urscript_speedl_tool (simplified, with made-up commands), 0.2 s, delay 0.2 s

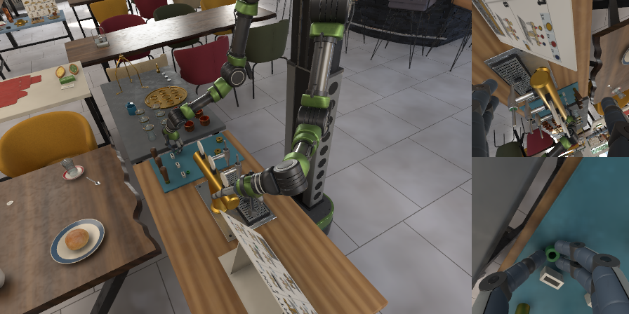R -411 994 1225, 1 100 0, 93 -1 -38, 10, tips 0 -14 146, 12 14 147, -12 13 147. L -52 710 614, -37 84 40, -93 -35 -11, 126, tips 0 75 146, 12 -74 147, -12 -74 147. Base. Camera 1003, -5 66 75, 100 8 0

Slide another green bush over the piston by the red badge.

right: speedl(in_tool([0.000, 0.003, -0.050, 0.00, 0.00, 0.00]), a=5)
right: rq_move(255)
right: set_thumb([0.000, 0.000, 0.000])
right: set_index([0.000, 0.000, 0.000])
right: set_middle([0.000, 0.000, 0.000])
left: speedl(in_tool([0.000, 0.000, 0.000, 0.00, 0.00, 0.00]), a=5)
left: rq_move(0)
left: set_thumb([0.000, 0.000, 0.000])
left: set_index([0.000, 0.000, 0.000])
left: set_middle([0.000, 0.000, 0.000])
set_base([0.000, 0.000, 0.00])
